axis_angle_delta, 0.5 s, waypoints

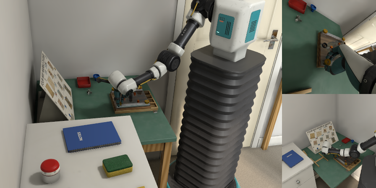R 432 -351 63, 0 0 -100, -85 -53 0, 20, tips 13 29 124, 23 65 125, 5 63 125, -11 43 56, -22 41 51. Base. Camera 1473 763 978, -64 -59 -49, -70 71 6

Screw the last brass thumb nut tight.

position: 0.0 -0.1 0.1; rotation: 0.00 0.00 1.00 60.3; gripper: 2.4; thumb: 0.0 -0.1 0.0; index: 0.0 0.2 0.0; middle: 0.0 0.3 0.0; ring: 0.0 0.0 0.0; little: 0.0 0.0 0.0
base: 0.0 0.0 0.0
